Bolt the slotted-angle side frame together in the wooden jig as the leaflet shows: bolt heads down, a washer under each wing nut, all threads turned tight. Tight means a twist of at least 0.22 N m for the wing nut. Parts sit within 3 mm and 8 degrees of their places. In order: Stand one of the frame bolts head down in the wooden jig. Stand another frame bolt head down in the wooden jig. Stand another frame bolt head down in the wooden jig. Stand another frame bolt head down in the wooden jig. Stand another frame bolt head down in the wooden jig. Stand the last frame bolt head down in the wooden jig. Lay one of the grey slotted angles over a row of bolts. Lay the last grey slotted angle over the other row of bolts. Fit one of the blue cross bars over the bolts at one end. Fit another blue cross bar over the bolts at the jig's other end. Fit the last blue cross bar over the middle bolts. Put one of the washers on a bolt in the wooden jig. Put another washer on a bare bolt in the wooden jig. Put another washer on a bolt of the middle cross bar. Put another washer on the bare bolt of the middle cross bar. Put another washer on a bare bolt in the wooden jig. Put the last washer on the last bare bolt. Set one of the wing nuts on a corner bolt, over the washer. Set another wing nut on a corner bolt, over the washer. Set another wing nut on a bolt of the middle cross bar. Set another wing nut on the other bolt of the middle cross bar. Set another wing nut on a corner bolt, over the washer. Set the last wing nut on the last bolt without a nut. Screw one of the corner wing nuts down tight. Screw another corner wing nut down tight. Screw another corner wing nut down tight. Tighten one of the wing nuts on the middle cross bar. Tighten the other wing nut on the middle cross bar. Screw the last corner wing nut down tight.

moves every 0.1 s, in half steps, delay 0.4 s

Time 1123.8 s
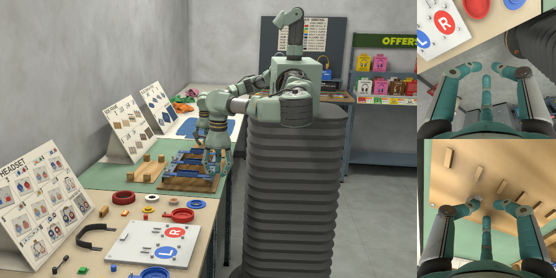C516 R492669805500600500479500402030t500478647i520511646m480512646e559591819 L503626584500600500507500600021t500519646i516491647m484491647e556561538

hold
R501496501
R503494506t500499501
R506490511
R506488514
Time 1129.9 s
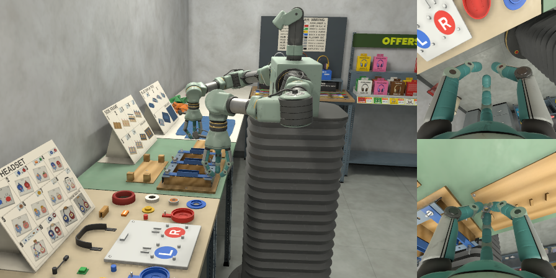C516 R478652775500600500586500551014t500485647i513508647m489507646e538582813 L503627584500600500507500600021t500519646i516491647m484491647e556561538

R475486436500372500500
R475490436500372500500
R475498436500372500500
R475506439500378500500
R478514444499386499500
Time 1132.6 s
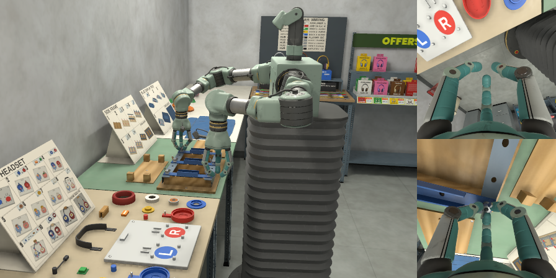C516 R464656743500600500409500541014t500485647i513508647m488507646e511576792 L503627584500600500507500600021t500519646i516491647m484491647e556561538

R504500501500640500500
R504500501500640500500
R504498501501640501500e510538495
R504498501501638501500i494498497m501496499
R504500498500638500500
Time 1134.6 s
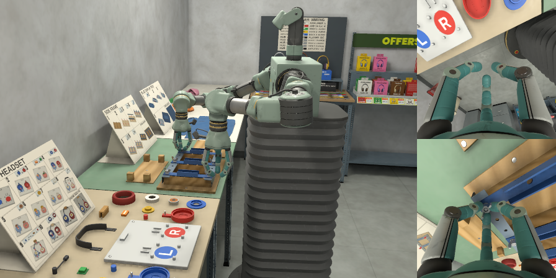C516 R464657742500600500520500402014t500484647i512507646m488507646e519603787 L503627584500600500507500600021t500519646i516491647m484491647e556561538

R502500504500634500500
R503500503500604500500
R503498503500558500500
hold
hold
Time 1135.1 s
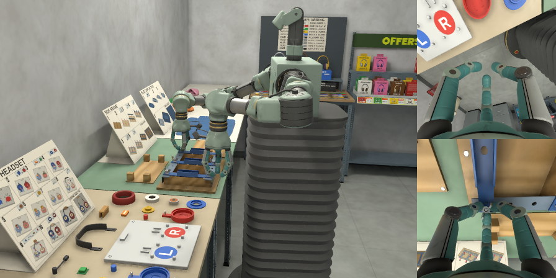C516 R464657743500600500427500432014t500485647i512507646m488508646e519604786 L503627584500600500507500600021t500519646i516491647m484491647e556561538

R501498501499500501500
hold
hold
Rt500504498i497497498m501497499
Rt500502499i499499499m501499500
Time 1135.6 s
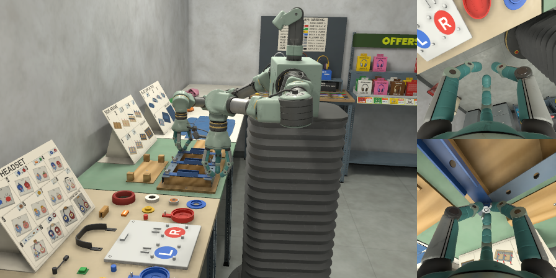C516 R464657743500600500404501472014t500485647i513507646m488508646e520607785 L503627584500600500507500600021t500519646i516491647m484491647e556561538

Rt500499500i501500500m499500500
Rt500498500i501501500m498501500
Rt500497500i502501500m497501500
Rt500497500i503501500m497502500
Ri502501500
Rm499500500
Rm499500500
R503484503m499500500 L502498507500494500500
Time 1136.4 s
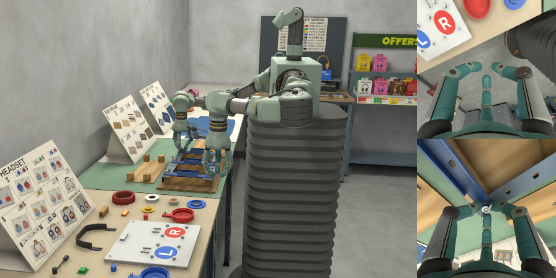C516 R464657743500600500404500472018t500482647i514508646m486509646e520607785 L503627584500600500507500600021t500519646i516491647m484491647e556561538

R503462503500498500500t500501499 L502502515500486500500
R503452503500482500500 L500504527500476500500
R501458501500462500500e482456513 L500508535500468500500
R503474503500434500500e484450518 L498510547500458500500
R502486504500410500500e484442520 L498514555500450500500
R504496504500390500500e487446518 L498516564499440501500
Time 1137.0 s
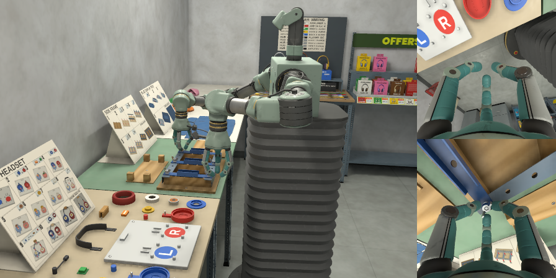C516 R464655743500600500404500471022t500480647i516509646m484510646e519606786 L503627585500600500504500600021t500519646i516491647m484491647e555561538

R504500504499378499500 L497518568499434501500
R504500504499372499500 L496518572500432500500
R503498503499370499500 L495518574501430501500
R503498503500370500500 L497518574501430501500
R503498503500370500500 L497520574500430500500e423516543
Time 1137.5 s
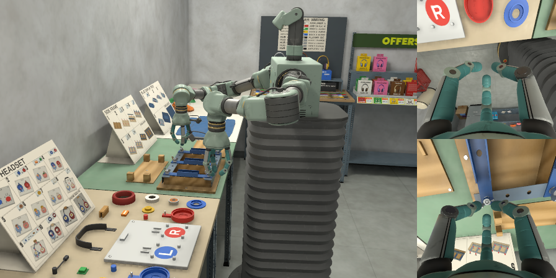C516 R464649743500600500432500427021t500481646i516509646m484510646e516595790 L502630595500600500471500596021t500519646i516491647m484491647e545560541

R504500504499370501500 L497520574500430500500e424516544
R504500504499370501500 L496520572500430500500
R504500504500368500500 L497518574501430501500
R503498503500368500500 L497518574500430500500
R503498503500368500500 L496520572500430500500
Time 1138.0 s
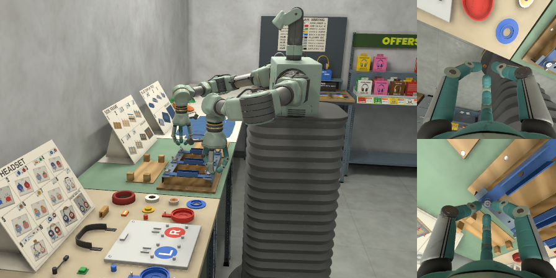C516 R464650744501600500525500403021t500481646i516509646m484510646e515586792 L500635611500600500426500567021t500519646i516491647m484491647e529562548

R503498503500370500500 L496520572500430500500
R503500503500370500500 L497520571501428501500
R504498501500370500500 L496520572501430501500
R504498501500368500500 L497520571500430500500
R506498503500368500500e496482499 L496520572500430500500
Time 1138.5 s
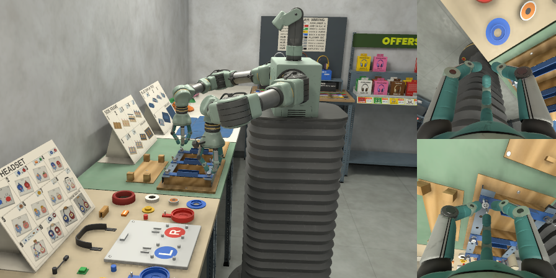C516 R465650744500600500596500471021t500481646i516509646m484510646e514580794 L499640627501600500402501520021t500519646i516491647m484491647e513569560

R503500503500368500500 L496520572499430501500
R503500503500370500500 L496520572499430501500
R503498503500370500500 L499518567500434500500
R503498503500370500500 L498516561501440501500
R504498501499374499500 L498514552501448501500
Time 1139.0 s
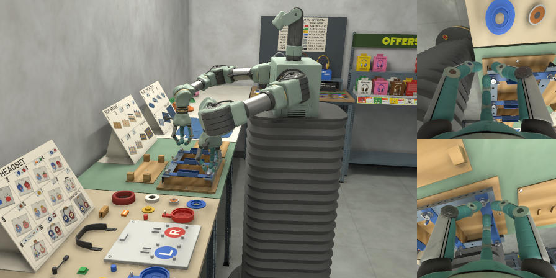C516 R465650745500600501575500566021t500481646i516509646m484510646e513574794 L498645643501600500406501466021t500519646i516491647m484491647e502579574

R504500501500380500500 L499512545501456501500
R504500501500400500500 L500508533500466500500
R503498500500424500500 L500506524500476500500
R503496500500454500500 L501502514500486500500
L502500507
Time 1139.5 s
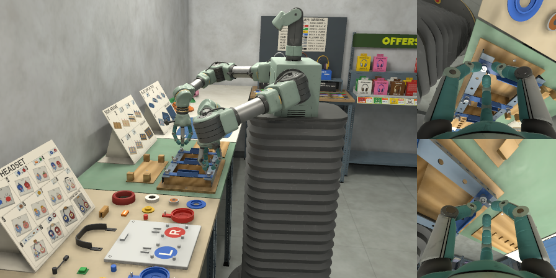C516 R465651745500600500485500599021t500481646i516509646m484510646e512569793 L496649658500600500434500425021t500519646i516491647m484491647e496589588

hold
hold
hold
R501498499
R500498497500490500500
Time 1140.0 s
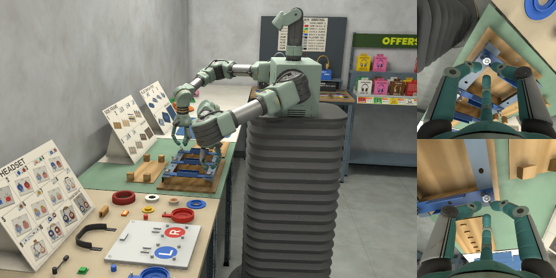C516 R465651746500600500436500577021t500481646i516509646m484510646e511566793 L496651664501600500448500414021t500519646i516491647m484491647e495593594

R495498493500458500500
R491496489500424500500
R489496485500402500500
R492496482500396500500
R499498480500396500500
R503502481500410500500
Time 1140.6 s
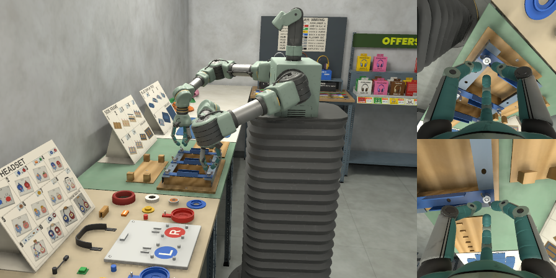C516 R465651745500600500425500567021t500481646i516509646m484510646e511566793 L496651664500600500448500414021t500519646i516491647m484491647e495593594

R504520487500450500500
R501532496500502500500
R499526501500564500500
R495510506500608500500
R498500509500632500500m499499500
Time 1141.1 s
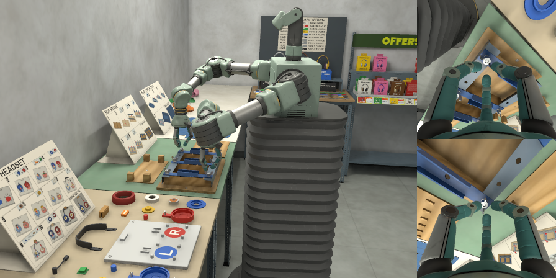C516 R463652741500600500400500498021t500481646i516509646m484510646e508563789 L496651663500600500448500415021t500519646i516491647m484491647e495593594

R499498510500638500500
R500498511501638501500m498498501
R503498511501638501500m497498501
R505498510501638501500t500501500
R506498511500640500500
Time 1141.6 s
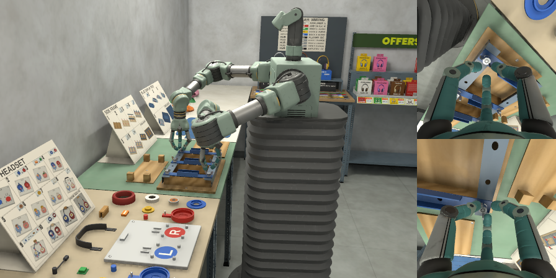C516 R462656742500600500417501556022t500481646i516509646m485511646e507568788 L496651663500600500448500415021t500519646i516491647m484491647e495593594

R509498508500640500500m497499501
R510498507500638500500m497499501
R512500505500638500500
R513498504500640500500
R514500502501640501500t500502499e513538504
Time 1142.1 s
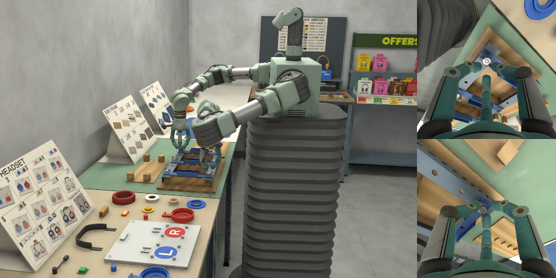C516 R463656744500600500510500600022t500480647i516509646m484509646e510572791 L496651663500600500448500415021t500519646i516491647m484491647e495593594

R513498501501638501500t500503500m499500500
R513498498500638500500
R513498495500640500500
R510500493500640500500t500502499m501501499
R509498490501638499500
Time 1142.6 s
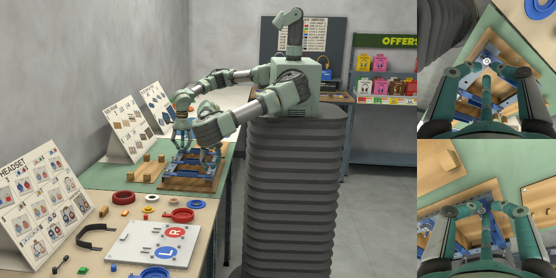C516 R465656745500600500592500539023t500480647i516509646m482509647e513579793 L496651663500600500448500414021t500519646i516491647m484491647e495593594

R508498488500638500500m502500499
R505498488500638500500
R502498489500640500500m501499500
R500498489500640500500t500501499
R497498489500640500500
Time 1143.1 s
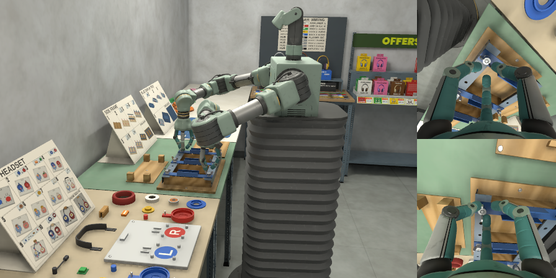C516 R467656744500600500578500438022t500481647i516509646m483510647e516586794 L496651663500600500448500415021t500519646i516491647m484491647e495593594

R495498490500638500500m500497500
R493498493500638500500m500497500
R491498495500638500500
R491498498500638500500m499496500
R493498499500624500500
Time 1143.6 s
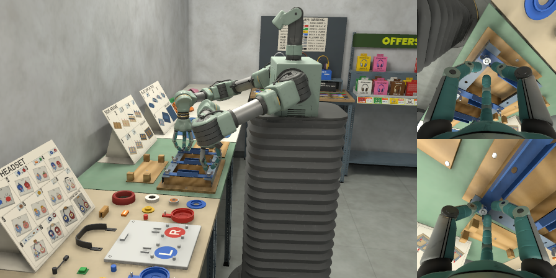C516 R466656742500600500482500402022t500482646i516509646m484511647e517595791 L496651663500600500448500415021t500519646i516491647m484491647e495593594

R497498500500582500500t500499500
hold
Rm498497500
hold
Rm497497500
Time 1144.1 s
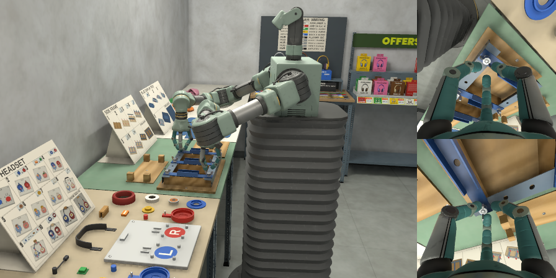C516 R464656741500600499407500464021t500482646i516509646m485510647e518603786 L496651663500600500448500415021t500519646i516491647m484491647e495593594

R503494500500486500500 L503498500500496500500
R507482501500446500500 L501498499500488500500
R510472501501402501500m497497500 L501498499500480500500
R513470501501376501500e485442525 L501498499500476500500
R513476504500368500500e485442522 L501498499500474500500
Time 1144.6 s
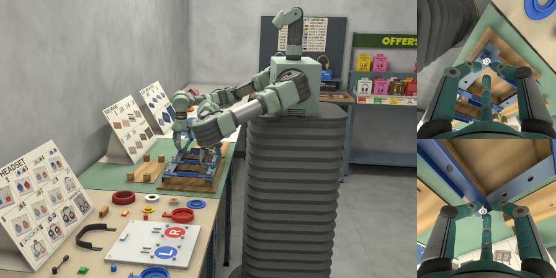C516 R464656741500600499404500472021t500481646i516509646m485510647e518604786 L496651663500600500448500414021t500519646i516491647m484491647e495593594

R510484504500366500500m501502500 L501498496500474500500
R506492505500366500500 L500496494500474500500
R503496506500364500500m502502500 L501498493500474500500
R502498507500364500500m501501500 L503498494499474501500
R502496507500366500500 L503498494499476501500
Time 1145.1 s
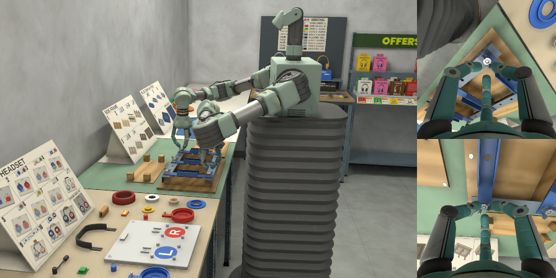C516 R466652741500600500453500412022t500481646i516509646m482507647e516595790 L496651663501600500462500407021t500519646i516491647m484491647e496594593

R502496504500366500500 L503498494501476501500
R500496503500366500500 L503498494501474501500
R501496501500364500500 L504498493500474500500
R501498501500364500500 L505498494500474500500
R501498501500366500500 L505498494500474500500
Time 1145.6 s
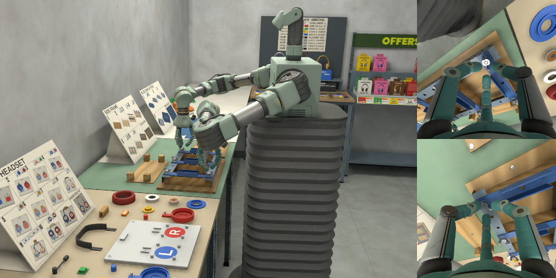C516 R466652743500600500553500415022t500481646i516509646m483509647e515586793 L495651662500600500482500402021t500519646i516491647m484491647e497596593

R501498501500366500500 L505498494500474500500
R503496500500366500500 L505496494500474500500
R503496500500364500500 L505498494500474500500
R504496501500364500500 L505498494500474500500
R503496503500366500500 L504498496500476500500
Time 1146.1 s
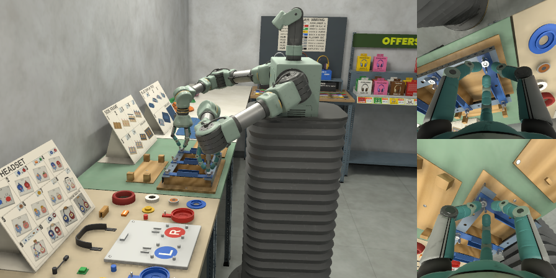C516 R466652743500600500600500503022t500481646i516509646m483509647e513579794 L496651661500600500502500400021t500519646i516491647m484491647e499599591

R503496503500366500500 L507498495500476500500
R502498504500366500500 L507498495500474500500
R502498504500364500500 L507498495500474500500
R500498506500364500500 L508498497500474500500
R499496507500364500500 L507498498500476500500
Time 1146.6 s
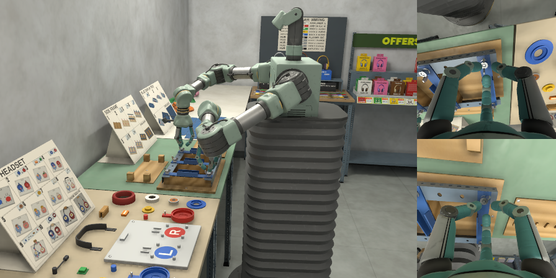C516 R466652744500600500547500588022t500481646i516509646m483509647e512572793 L497651660500600500522500402021t500519646i516491647m484491647e500601591

R495496506500366500500 L506498500500474500500
R494502503500382500500 L503502500500480500500
R497518500500432500500 L503520500500496500500
R503532500499492499500 L500532497500526500500
R507526498500552500500 L497526497499572501500
